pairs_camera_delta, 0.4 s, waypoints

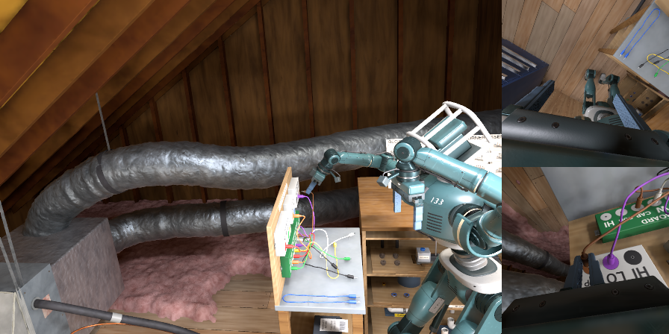R 282 115 2060, -46 78 42, -25 33 -91, 13. L 461 146 1248, 11 94 32, -14 -31 94, 110. Base. Camera 1038, -11 -94 -32

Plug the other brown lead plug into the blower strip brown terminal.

R: position x=-5 y=-1 z=+3 rotation rx=-0.3 ry=-2.9 rz=-0.5 grip=-12 | L: position x=+0 y=+0 z=+0
